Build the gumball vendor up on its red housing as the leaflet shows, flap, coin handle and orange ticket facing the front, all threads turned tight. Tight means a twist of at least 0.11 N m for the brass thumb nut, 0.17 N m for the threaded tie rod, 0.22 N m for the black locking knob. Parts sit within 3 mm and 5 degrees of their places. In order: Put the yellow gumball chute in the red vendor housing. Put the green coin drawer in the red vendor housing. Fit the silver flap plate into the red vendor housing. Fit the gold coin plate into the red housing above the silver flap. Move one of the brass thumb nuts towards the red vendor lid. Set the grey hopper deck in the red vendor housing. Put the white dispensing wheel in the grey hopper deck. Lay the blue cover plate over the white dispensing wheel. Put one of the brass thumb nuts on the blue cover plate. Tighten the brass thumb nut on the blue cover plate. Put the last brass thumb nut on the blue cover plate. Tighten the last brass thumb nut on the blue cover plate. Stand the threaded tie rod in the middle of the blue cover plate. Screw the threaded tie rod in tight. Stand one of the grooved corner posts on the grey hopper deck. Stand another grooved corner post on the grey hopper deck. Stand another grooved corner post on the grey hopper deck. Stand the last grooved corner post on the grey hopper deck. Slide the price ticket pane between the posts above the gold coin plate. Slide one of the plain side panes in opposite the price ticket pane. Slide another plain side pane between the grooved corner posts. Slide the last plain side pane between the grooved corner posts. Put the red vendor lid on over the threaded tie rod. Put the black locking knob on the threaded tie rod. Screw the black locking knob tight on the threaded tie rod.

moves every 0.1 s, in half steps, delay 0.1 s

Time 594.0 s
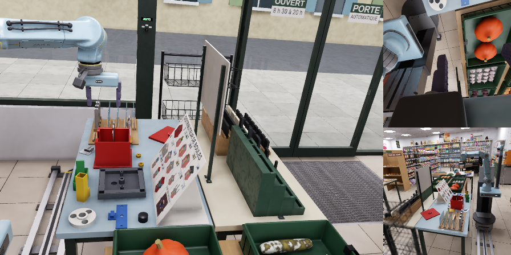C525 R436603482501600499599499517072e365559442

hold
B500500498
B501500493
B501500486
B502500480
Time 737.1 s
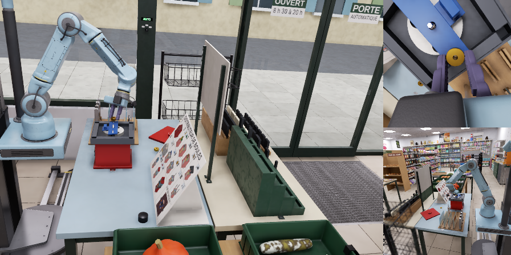C525 R428667602485588455406501534024e375568626

R500508500
R500506500
hold
hold
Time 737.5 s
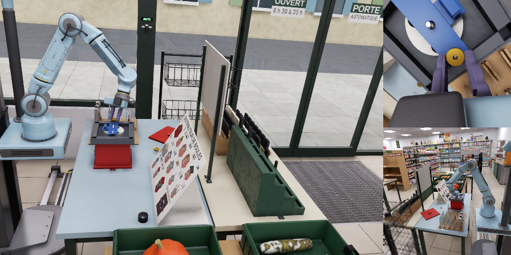C525 R428669602485588455406501534023e376569627

R500500500500500500510
R500500500500500500508
hold
hold
R502492499
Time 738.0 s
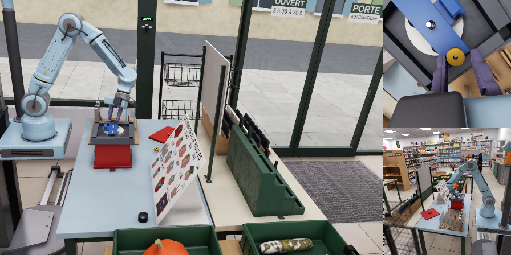C525 R428669602485588455406501534032e376569627

R504478499
R504474499506498498500
R503480500516492497500
R501490502524486495500
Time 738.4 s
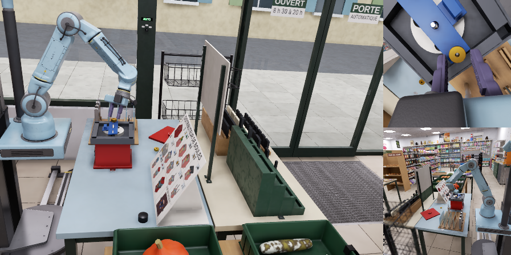C525 R429665602486589458405501533032e372567625

R501496502529484494500
R501498502532482494504
R501500502533482492500
R501498502530484492500
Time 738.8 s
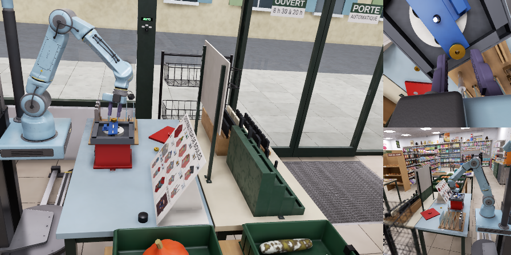C525 R429664602494597477402499520035e367564619

R501498502529484494500
R501498502524488495500
R500500500517492496500
R500500500510494496500
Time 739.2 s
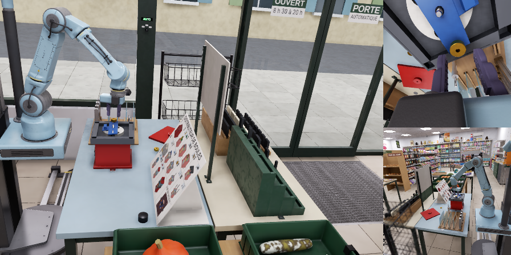C525 R430663603500600496401501510036e365563614

R500500500
hold
hold
R498516501500502503500
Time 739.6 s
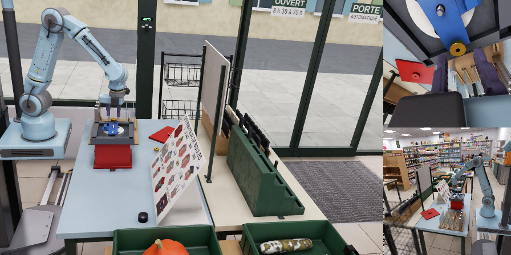C525 R430663603501600499400502508036e364563614

R496530501
R496530501
R493520501
R496512501
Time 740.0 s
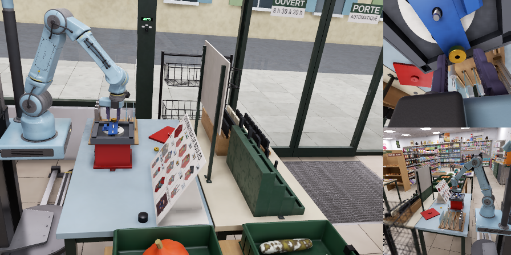C525 R429669603500600499400500509036e367564614

R500504500
hold
R500500500500500500464
R500500500
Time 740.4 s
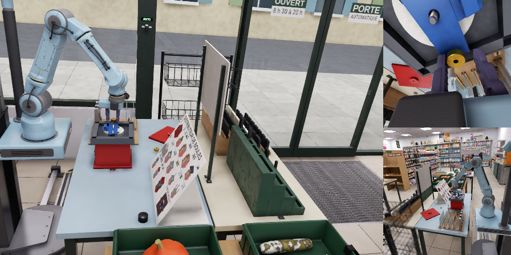C525 R428670603500600499400500509036e368565614

hold
hold
hold
hold
